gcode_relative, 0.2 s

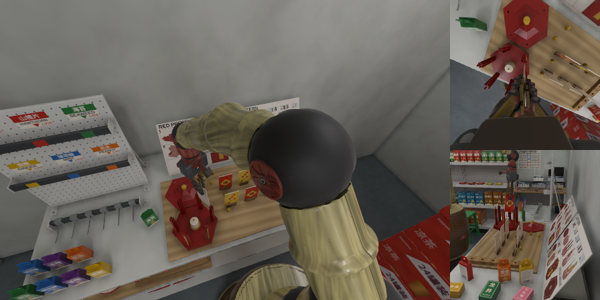R 463 239 262, -7 -6 -100, 66 -75 0, 2. Camera 56 187 945, 66 -7 -75, -11 -99 0

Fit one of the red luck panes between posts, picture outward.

G91 G1 X-3.3 Y-3.2 Z-2.3 A1.1 B-1.3 C0.0 S0.5
